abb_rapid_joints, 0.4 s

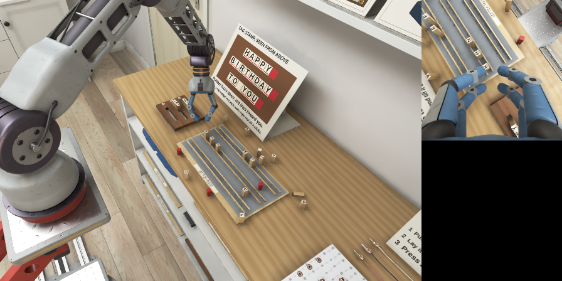R joints -25 60 83 -17 59 -111, 729 179 89, -21 -38 -90, -85 52 -2, 21, tips 18 -19 146, 18 18 146, -18 18 147, -18 -18 147. Torso joints 540. Base. Camera 295 -554 834, 38 59 -72, 85 -53 1
MoveAbsJ [-25.3,60.4,83.4,-17.3,58.9,-111.1], vmax, fine, tool0;
g_MoveTo 21.0;
Set_thumb [18.4,-18.7,146.4];
Set_index [18.4,18.3,146.2];
Set_middle [-18.4,18.3,146.6];
Set_ring [-18.4,-18.4,146.7];
Set_torso [540.0];
Set_base [0.0,0.0,0.0];

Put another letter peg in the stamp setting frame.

MoveAbsJ [-10.5,60.7,81.9,-11.5,62.2,-103.5], vmax, fine, tool0;
Set_thumb [18.4,-19.0,146.2];
Set_index [18.4,18.1,146.0];
Set_middle [-18.4,18.4,146.5];
Set_ring [-18.4,-18.5,146.6];
Set_base [0.1,0.0,0.0];
